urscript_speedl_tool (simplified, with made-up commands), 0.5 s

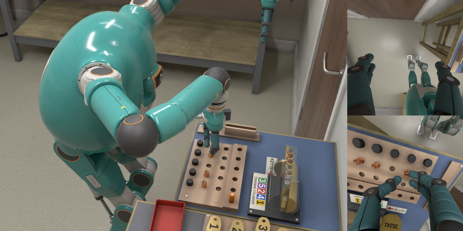R 116 929 951, 1 100 -2, -10 2 100, 15, tips 0 -16 145, 12 15 146, -12 16 147. L 315 771 1367, 0 100 0, -22 0 -98, 126, tips 0 75 145, 12 -74 147, -12 -74 147. Base. Camera 974, 0 65 76, 100 0 0

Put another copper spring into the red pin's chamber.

right: speedl(in_tool([0.002, 0.001, 0.020, 0.00, 0.00, 0.00]), a=5)
right: rq_move(225)
right: set_thumb([0.000, 0.000, 0.000])
right: set_index([0.000, 0.000, 0.000])
right: set_middle([0.000, 0.000, 0.000])
left: speedl(in_tool([0.000, 0.000, 0.000, 0.00, 0.00, 0.00]), a=5)
left: rq_move(0)
left: set_thumb([0.000, 0.000, 0.000])
left: set_index([0.000, 0.000, 0.000])
left: set_middle([0.000, 0.000, 0.000])
set_base([0.000, 0.000, 0.000])
